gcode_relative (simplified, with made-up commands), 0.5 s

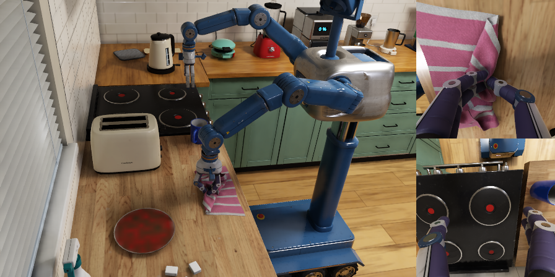R 660 -225 203, 0 0 -100, 0 100 0, 126, tips 0 -75 146, 12 74 147, -12 74 147. L 671 378 24, 0 0 -100, 99 -11 0, 0, tips 0 11 144, 12 -4 145, -12 -5 146. Camera 908 1398 931, -18 -82 -54, -98 19 5

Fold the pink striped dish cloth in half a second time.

T2 G91 G1 X-11.3 Y0.9 Z1.1 A0.1 B0.3 C0.3 S52.5
T2 M100 (thumb) 0.0 35.9 5.3
T2 M100 (index) 0.0 -36.0 5.0
T2 M100 (middle) 0.0 -36.2 4.3
